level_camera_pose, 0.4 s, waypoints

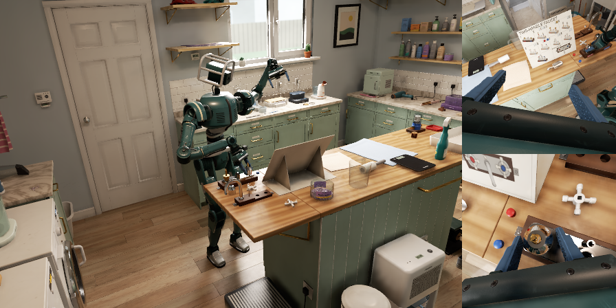R 52 865 1829, 47 83 -29, -52 -1 -86, 58. L 324 433 2337, 18 57 -80, -93 36 5, 110. Base. Camera 1811, -2 38 93, 100 6 0
R513716707547583471448499414058 L581608834518557420407536505110 B500500500

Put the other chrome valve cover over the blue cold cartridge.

R513702707547583471448500415058
